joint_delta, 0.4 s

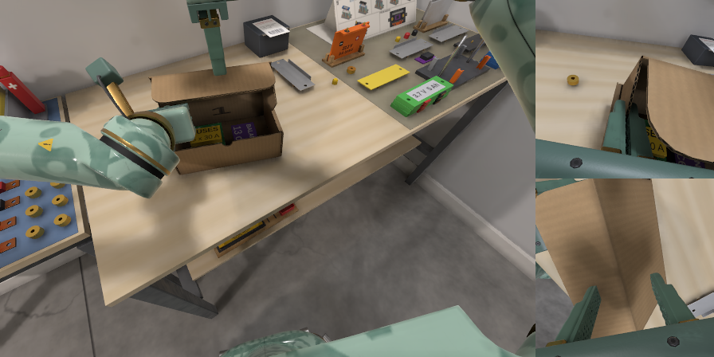R joints 127 5 -96 63 147 -117 7, 596 -17 217, 6 -1 -100, 100 0 6, 59. L joints 112 30 -107 128 60 -113 146, 579 97 130, 91 3 -42, 4 -100 2, 2. Torso joints 190. Base. Camera 205 -15 410, 55 -13 -82, -22 -98 0

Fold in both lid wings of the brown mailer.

R493505500514486513502500 L499500500499499501499498 B500500500
